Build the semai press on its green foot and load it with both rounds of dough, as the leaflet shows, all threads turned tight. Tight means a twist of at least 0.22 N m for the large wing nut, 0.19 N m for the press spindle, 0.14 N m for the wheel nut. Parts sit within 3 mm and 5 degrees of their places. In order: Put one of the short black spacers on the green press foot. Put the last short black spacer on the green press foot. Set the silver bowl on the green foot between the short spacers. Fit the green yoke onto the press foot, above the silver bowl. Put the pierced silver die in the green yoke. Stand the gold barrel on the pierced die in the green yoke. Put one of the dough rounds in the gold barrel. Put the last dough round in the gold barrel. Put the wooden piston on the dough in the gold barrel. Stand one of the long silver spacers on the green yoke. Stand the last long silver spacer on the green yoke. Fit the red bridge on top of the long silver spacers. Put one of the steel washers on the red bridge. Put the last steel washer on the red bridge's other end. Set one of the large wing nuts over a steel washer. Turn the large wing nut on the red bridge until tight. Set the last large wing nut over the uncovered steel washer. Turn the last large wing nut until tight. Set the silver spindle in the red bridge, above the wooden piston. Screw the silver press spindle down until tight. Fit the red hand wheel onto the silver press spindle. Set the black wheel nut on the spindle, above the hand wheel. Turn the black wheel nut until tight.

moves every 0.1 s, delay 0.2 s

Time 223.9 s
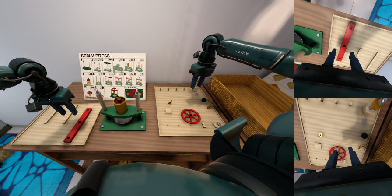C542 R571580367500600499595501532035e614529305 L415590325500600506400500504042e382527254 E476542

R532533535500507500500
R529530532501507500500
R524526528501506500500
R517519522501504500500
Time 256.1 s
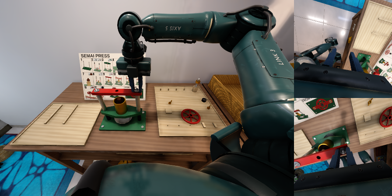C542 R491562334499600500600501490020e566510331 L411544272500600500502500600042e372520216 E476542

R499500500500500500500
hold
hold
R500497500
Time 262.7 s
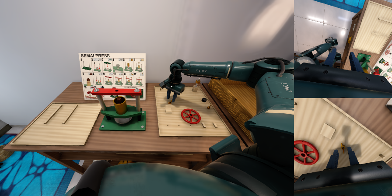C542 R540606367500600500430500572029e598538322 L411544272500600500502500600042e372520216 E476542

R500510500
R500508500
R500505500
hold
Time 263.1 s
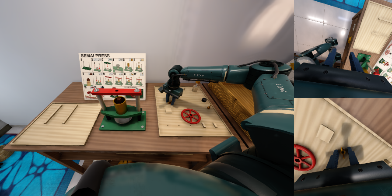C542 R539613367501600501430500572029e597540323 L411544272500600500502500600042e372520216 E476542

hold
R500501499
R500498499499499500471
hold
R500498500500500500500
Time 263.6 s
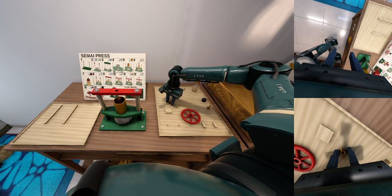C542 R539613367500600501430499572029e597540323 L411544272500600500502500600042e372520216 E476542

hold
hold
hold
hold
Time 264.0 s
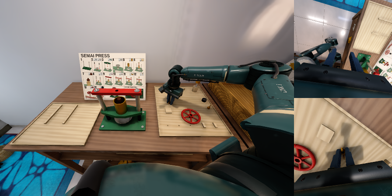C542 R539612367500600500430500571015e597540323 L411544272500600500502500600042e372520216 E476542

hold
R500492500
R499483500
R493474501
R484470501
R470467500500499500500
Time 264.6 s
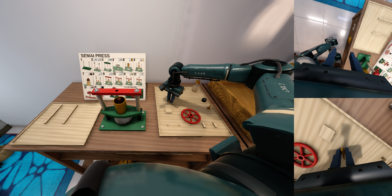C542 R539607367500600500430500571015e598539323 L411544272500600500502500600042e372520216 E476542

R459464500e472483516
R454463501500499500500
R453463501500499500500
R454464499500499500500
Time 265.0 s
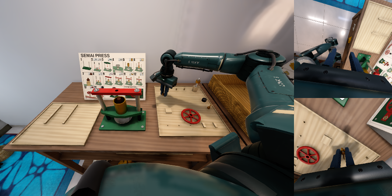C542 R525592367500600500429500571015e591533327 L411544272500600500502500600042e372520216 E476542

R453464497500499500500
R452466494500499500500
R451469489500499500500
R451473484501498500500
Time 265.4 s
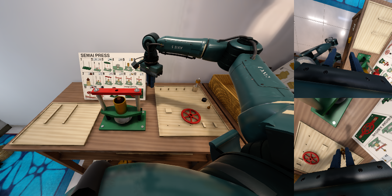C542 R504576366500600500428500569015e574526333 L411544272500600500502500600042e372520216 E476542

R451476479
R451479475500499500500e459485498
R451481471500499501500e459486496
R453484469500499501500e460487493
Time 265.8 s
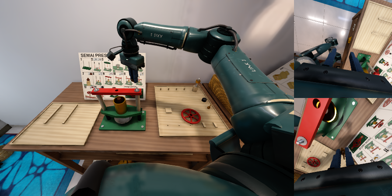C542 R483565358500600500427500568015e556520335 L411544272500600500502500600042e372520216 E476542

R453484468500499500500
R456485471500499500500
R462487474
R473491482500499501500
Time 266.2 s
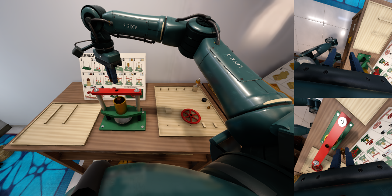C542 R462558345501600500426501567015e537514332 L411544272500600500502500600042e372520216 E476542

R482494489
R491497494
R496499497
hold
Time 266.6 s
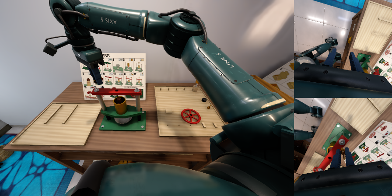C542 R452554338500600500425500566015e525512328 L411544272500600500502500600042e372520216 E476542

hold
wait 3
R495501495
R491502491
R492503491
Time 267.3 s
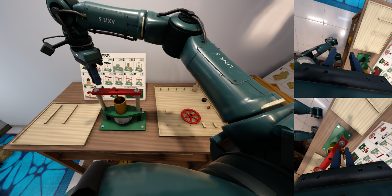C542 R451554338500600500425500566015e524512327 L411544272500600500502500600042e372520216 E476542

R495503495
R499505498
R501506501
R502506502
